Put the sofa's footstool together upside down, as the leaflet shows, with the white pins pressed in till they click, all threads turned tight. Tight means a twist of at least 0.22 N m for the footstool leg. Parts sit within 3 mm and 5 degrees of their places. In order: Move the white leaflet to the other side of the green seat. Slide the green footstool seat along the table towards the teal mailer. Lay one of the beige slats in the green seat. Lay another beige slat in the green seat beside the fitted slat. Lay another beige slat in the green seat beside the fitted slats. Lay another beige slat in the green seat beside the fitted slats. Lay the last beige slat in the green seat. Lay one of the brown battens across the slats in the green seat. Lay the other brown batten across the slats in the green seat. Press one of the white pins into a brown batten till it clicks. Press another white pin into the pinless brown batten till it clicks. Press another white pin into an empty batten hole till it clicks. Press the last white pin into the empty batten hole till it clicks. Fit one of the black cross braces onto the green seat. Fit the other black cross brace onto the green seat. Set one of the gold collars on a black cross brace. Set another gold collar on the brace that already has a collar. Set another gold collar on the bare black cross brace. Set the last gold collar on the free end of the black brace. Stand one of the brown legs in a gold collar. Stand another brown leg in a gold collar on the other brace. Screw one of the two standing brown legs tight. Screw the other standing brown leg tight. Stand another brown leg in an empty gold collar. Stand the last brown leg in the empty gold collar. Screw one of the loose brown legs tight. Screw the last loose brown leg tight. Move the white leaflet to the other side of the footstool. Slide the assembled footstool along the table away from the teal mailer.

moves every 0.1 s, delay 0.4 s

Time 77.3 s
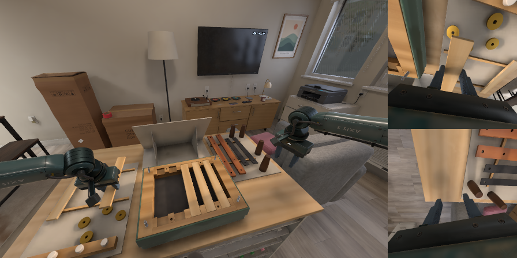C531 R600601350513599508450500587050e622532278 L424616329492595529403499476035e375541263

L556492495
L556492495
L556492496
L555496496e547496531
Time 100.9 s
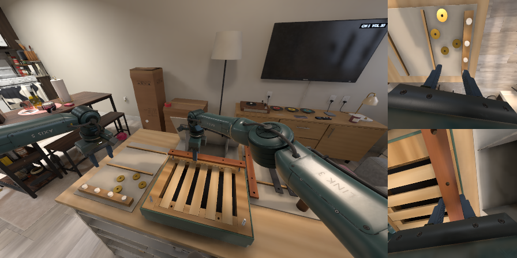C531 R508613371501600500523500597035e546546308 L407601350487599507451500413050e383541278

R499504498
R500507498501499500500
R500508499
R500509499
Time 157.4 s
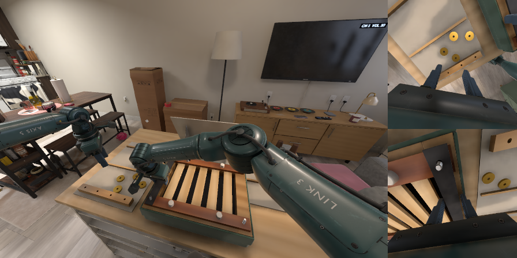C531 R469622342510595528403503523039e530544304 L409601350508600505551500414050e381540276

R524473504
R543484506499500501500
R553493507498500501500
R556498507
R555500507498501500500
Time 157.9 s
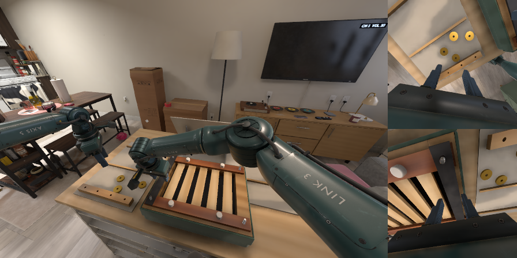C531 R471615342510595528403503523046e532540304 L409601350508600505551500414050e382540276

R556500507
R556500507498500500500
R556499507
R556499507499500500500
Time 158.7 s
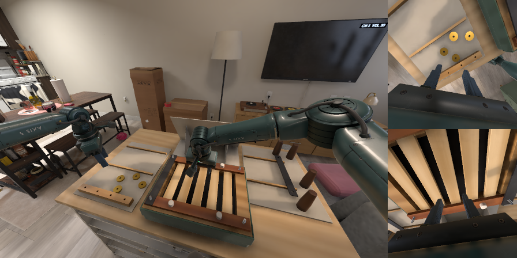C531 R520612348508597524403502524046e579531306 L409601350508600505551500414050e381540276

R556500507
R556500507498501500500
R556500508
R556499508499500501500
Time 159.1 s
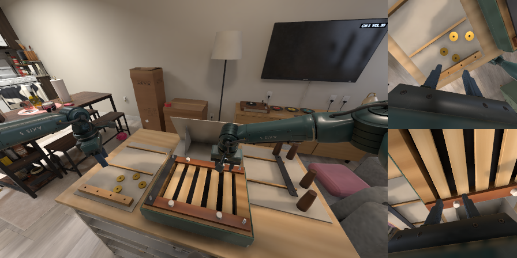C531 R540612351508597522403502524046e592531302 L409601350508600505551500414050e381540276

R556499507499500501500
R555499507498500500500e520503482
R555500508e516502484
R555500508499500500500e514503486
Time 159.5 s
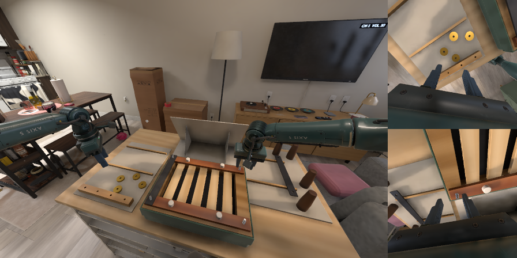C531 R567612354507598520403502525046e610532291 L409601350508600505551500414050e381540276

R556500507499501500500
R556500507499501500500
R556501507499500500500
R553510507499500500500
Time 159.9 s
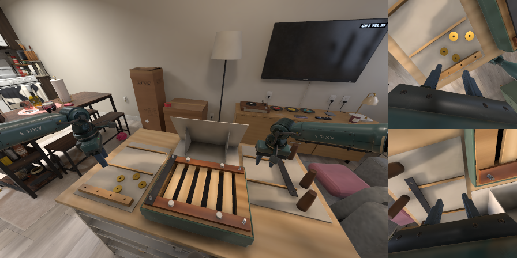C531 R588612356506598518403502524046e617533285 L409601350508600505551500414050e382540276

R548520506499500500500
R534535504499500500500
R519545503
R507543502
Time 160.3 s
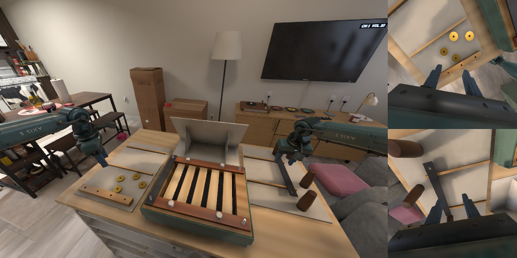C531 R614613359505599516403501525046e622538280 L409601350508600505551500414050e381540276

R502533500
R499517500500501500500
R499506500
hold
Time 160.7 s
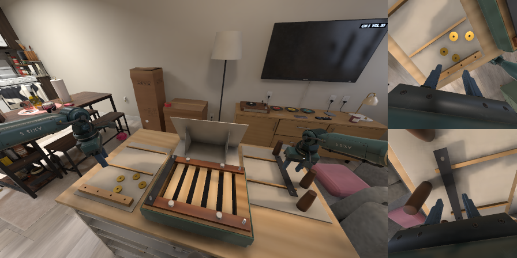C531 R624628360505599514403501525046e620545282 L409601350508600505551500414050e381540276

hold
hold
R501509499500499500500
R501518498
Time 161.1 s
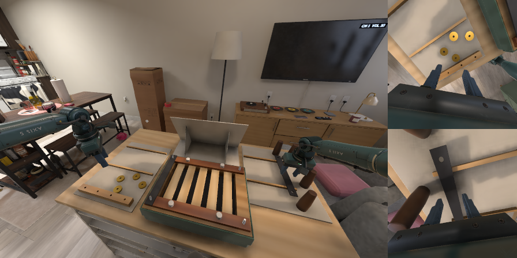C531 R624634360505599514403501526046e618549284 L409601350508600505551500414050e381540276

R501521498
R500516499
R500509500
hold
hold
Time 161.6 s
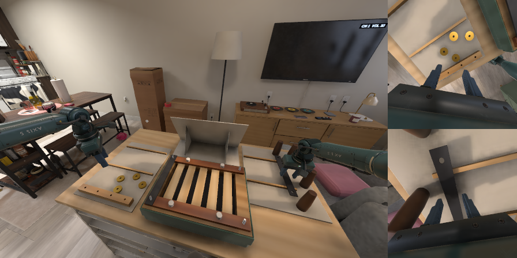C531 R624639360505599514403501525046e617552285 L409601350508600505551500414050e381540276

R500499500500500500460
R500500500500500500460
R500500500500500500460
R500500500500500500464
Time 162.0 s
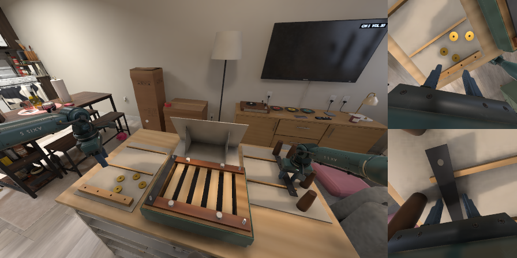C531 R624642360505599514403501525046e616554285 L409601350508600505551500414050e381540276

hold
hold
hold
hold
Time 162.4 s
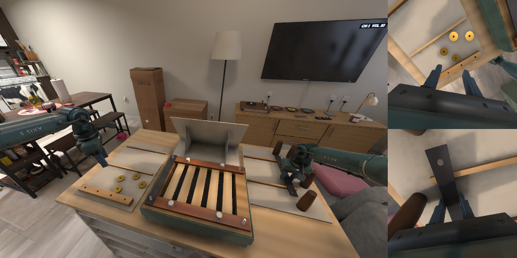C531 R624642360505599514403501525032e616554285 L409601350508600505551500414050e381540276

R499486500e503487498 L501503501501505502503
R497472498 L503506503501510505500
R487463493 L505509504501513507500
R476464486 L506510505502515508500
R465471482500499500500 L506510505503517508500
R458480478 L506510505502517509500
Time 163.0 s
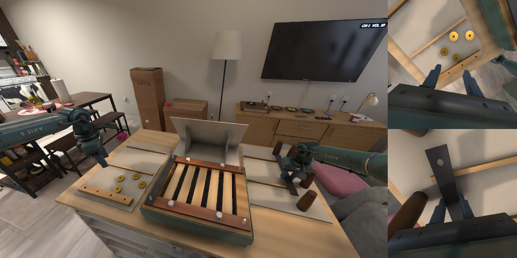C531 R624639360505599514403501525031e616552285 L409602350506600505547502412053e381540276

R455486476 L506511505502517509500
R454487476 L507511505502517508500e506497507
R454487475 L506510505502517508500e506497507
R454486476 L506509506503517509500
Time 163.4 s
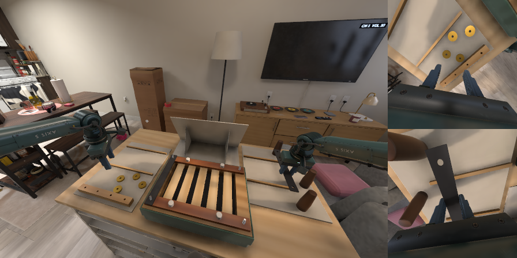C531 R610625352505599515403502524031e623540278 L412606352495600508522509403053e385540280

R455487476 L507510506503517509500
R455487476499499500500e494488506 L507510506502517508500
R455487476 L506510506502517508500
R454486476 L506511506502517509500
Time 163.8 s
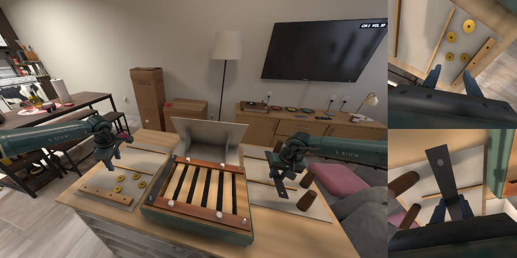C531 R593620343505599515403501524031e625537276 L414610354486598513499513401053e387539283

R455487476 L507510506502516509500
R455487477 L507510506502516508500
R456492477 L507510506502517508500
R460498478500499501500 L507510506503517508500
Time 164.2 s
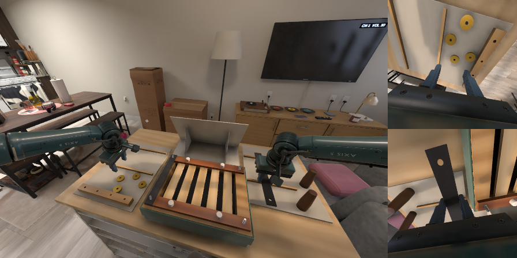C531 R572613332505599514403502524031e621532279 L417615357477595522470514406053e390541286

R474510485e483500516 L508510506503517508500
R488518494 L508510506502517509500
R497514499 L508510506502517509500
R500506500 L508510506502517508500
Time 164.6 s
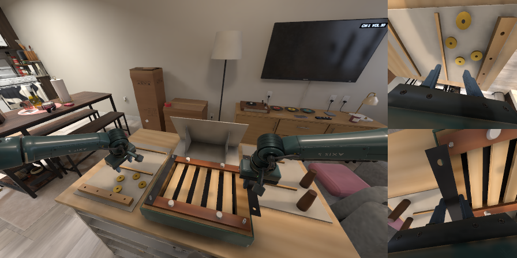C531 R555610324505599514403502524031e616529284 L420618360472592529449512415053e391542288

L508513506502516508500
L507518506502515508500
L506523505502512506500
L503524503501507503500
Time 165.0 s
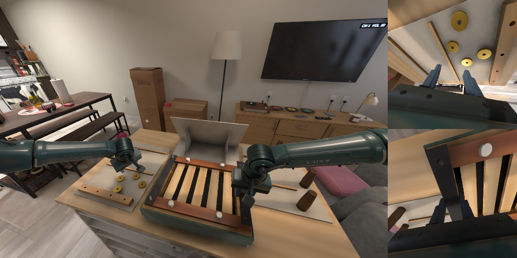C531 R550616321504599514403501523031e612531289 L423623362470587540428507431053e394543290

L501516501
L500506500
hold
hold
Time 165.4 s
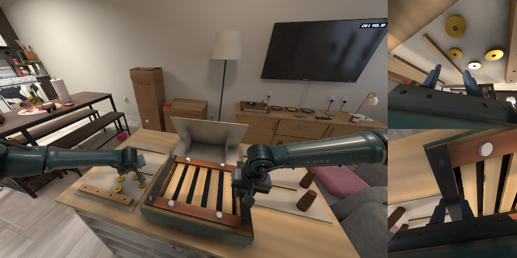C531 R550616321504599514403501523031e612531289 L426632365470582548415500447053e397548293

hold
R500502500
R500505501
R500507501
R500508500
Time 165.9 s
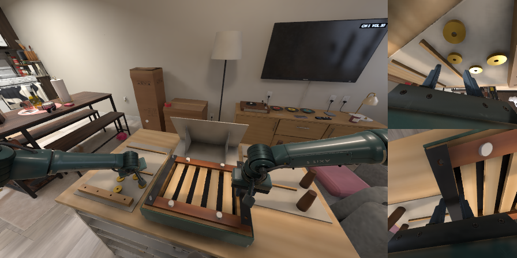C531 R550616321504599514403501523031e612531289 L426634365470582548415500447053e397549293

R500508500
R500508500
hold
hold
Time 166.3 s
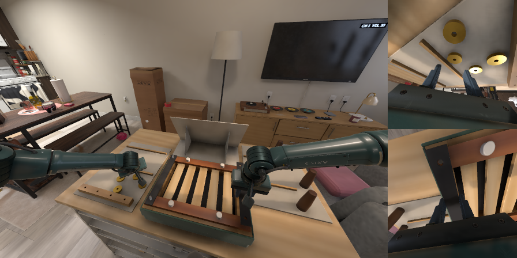C531 R550618322504599514403501523031e611532289 L426634365470582548415500447053e397549293

hold
R500505500 L500509500501500501500
R500509500 L499518500
R500507500 L499520499
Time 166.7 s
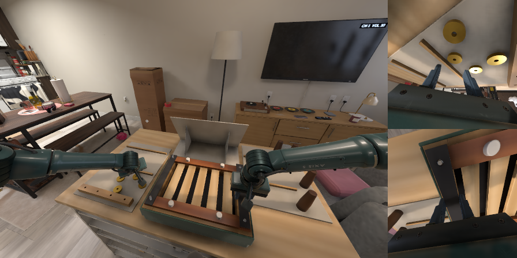C531 R550620321504599514403501523031e611534290 L426634365470582548415500447053e397549293

L500515500
L501509500
R499501500500500500510 L500507499499500500460
R499501501500500500508 L500507499498500500460
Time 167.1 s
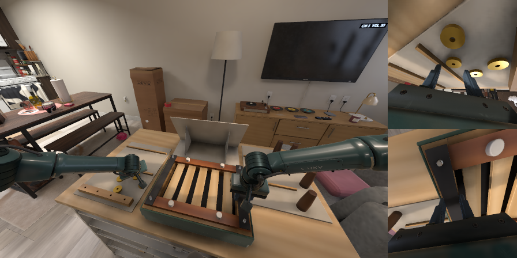C531 R550623321505599514403501523031e611535291 L425639365469582549415500447053e398551294

L499505500499500501460
L498502500499500501462
hold
hold
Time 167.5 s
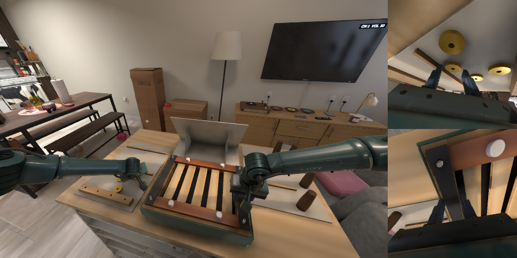C531 R550623322504599515403501523041e610535291 L426641365470582549415501447043e399553294

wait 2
R501487501 L500486500
R504474501500502500500 L500470500e493481497
R516468502500507500500 L505455501501501500500e492473496
R529472504500513500511 L513451500500504500500
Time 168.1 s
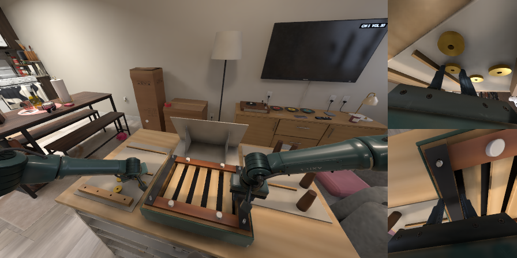C531 R550623322504599515403501523039e611535291 L426641365469582549415500447034e399553294

R537477506500517500500 L528456501500508500500
R540483506499518499500 L541468500500511500500
R540485506499518499500e518496476 L551481499500514501500
R540485506500518499500e516496476 L556489499500516500500
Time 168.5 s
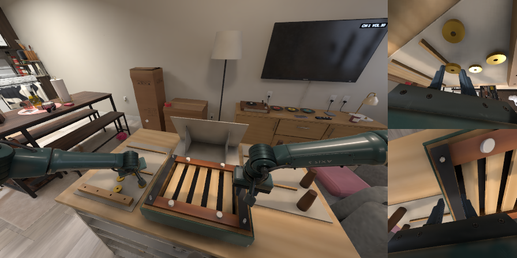C531 R553614322505599515404501527039e614531287 L426631364470582549415500448034e397546293

R540485506501518500500 L557494498500516500500
R540485506500518500500 L557494499500516500500
R540485506500518499500 L558494499500516500500
R540486506500518499500 L557495498500516500500
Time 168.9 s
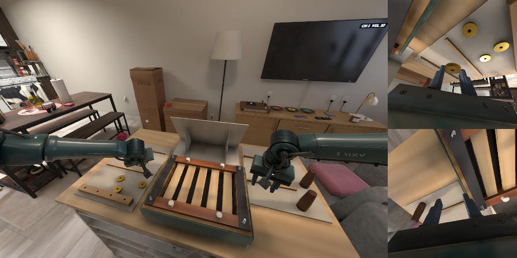C531 R569606324509599512414501550050e623529276 L442617365477582553408499461034e400540295

R539488506500518499500 L557494498500516499500e530495513
R536493506500517500500 L557494498500516499500e531495512
R525506504500511500500 L557494498500516500500e532499511
R512517502500505499500 L557494498500516500500e534502510
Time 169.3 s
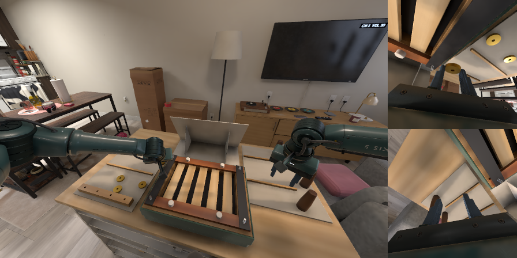C531 R586599326512599510430501571050e629530267 L466614364490582556401499484034e411539302

R503515501500502499500 L557494498499516500500e534500508
L557494498500516500500
R500500500 L557494497500517500500
L557494496500516499500
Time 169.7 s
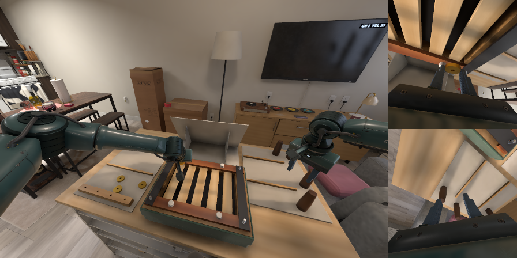C531 R600598329514599507448501585050e631531262 L490612363503582557400499507034e424538307

L557493497500516499500
L557493497500516500500
L557494497500516500500
L557495497500516500500
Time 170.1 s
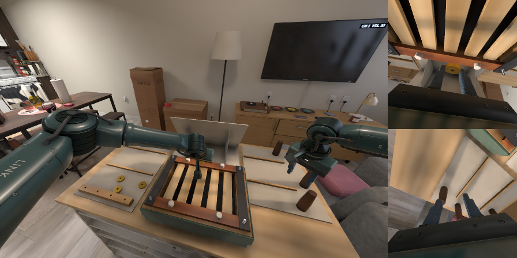C531 R601601329515599507449502586050e631532262 L515609363516582554405499531034e439539310

L555498497500516499500
L550503497500514499500
L533513498501509500500
L515520499501505500500
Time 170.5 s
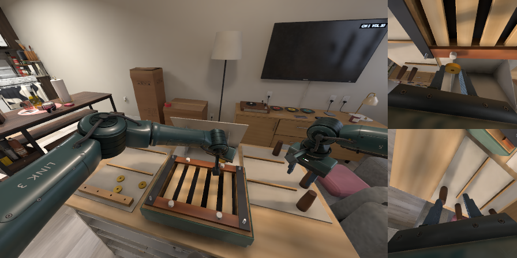C531 R601601329515599507449502586050e631532262 L539607361528583548414499552034e456541310

L502516500
hold
hold
hold
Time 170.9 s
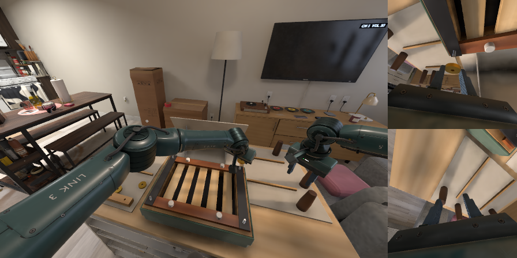C531 R601601329515599507449502586050e631532262 L559609360537583542426499567034e472547306

hold
L496500497500499500500
L492501494500499499500
L493504495
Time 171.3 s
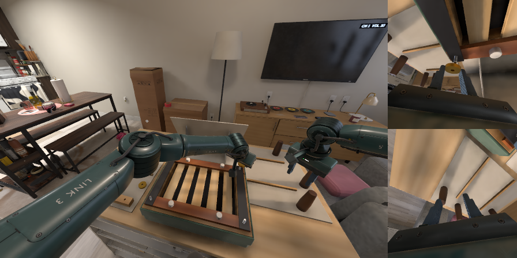C531 R601601329515599507449502586050e631532262 L560613360538583541427499569034e473550306

L496508498
L499509499
L500508500
L500505500
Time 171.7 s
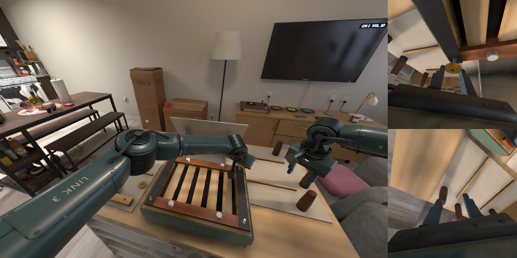C531 R601601329515599507449502586050e631532262 L558613359539582542427500568034e471549306

hold
hold
hold
L500502500
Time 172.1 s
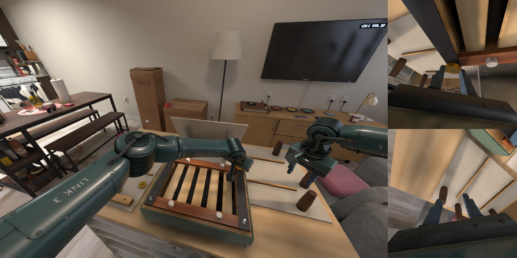C531 R601601329515599507449502586050e631532262 L557617358539582542427500568034e470551306

L500505500501500500511
hold
L500502499500500500500
hold
hold
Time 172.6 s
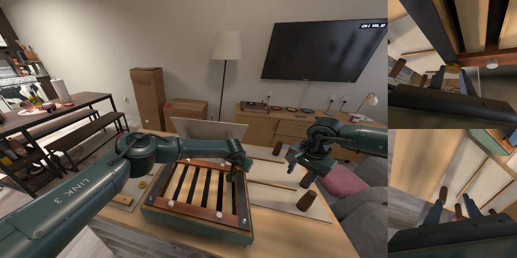C531 R601601329515599507449502586050e631532262 L557617359539582542427500568034e470551306

hold
L499487501
L494475500
L477475499499497501500
L459486498497494502507
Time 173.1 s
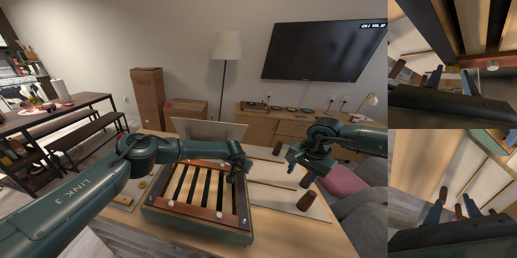C531 R601601329515599507449502586050e631532262 L557618358539582542426500568045e470552306

L448496499496493502500
L445502498496494502500
L445504498496494502500
L445504497496493502500
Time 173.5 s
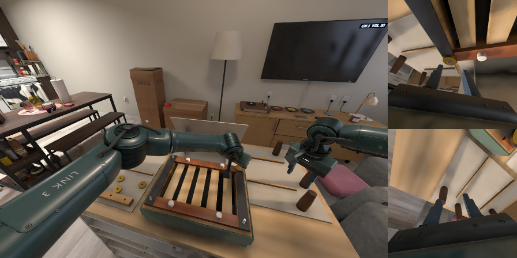C531 R601601329514599507449501586050e631532262 L551610358537583543425500566045e465546308

L445504498496493502500
L445504498496493502500
L445504497496493503500
L445504497496493503500
